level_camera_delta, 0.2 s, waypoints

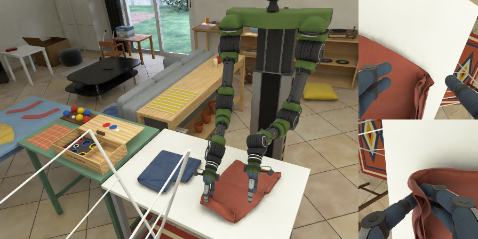R 39 1003 897, -18 88 -43, 34 47 82, 0, tips 0 -5 145, 12 10 148, -12 11 148. L 236 942 859, -12 94 -32, -32 -35 -88, 73, tips 0 46 146, 12 -44 147, -12 -45 147. Base. Camera 1852, -5 52 85, 100 9 0

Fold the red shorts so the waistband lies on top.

R500500500500500500500t500531480i500473485m500474486 L470497493507505498483t500491499i500507500m500506500
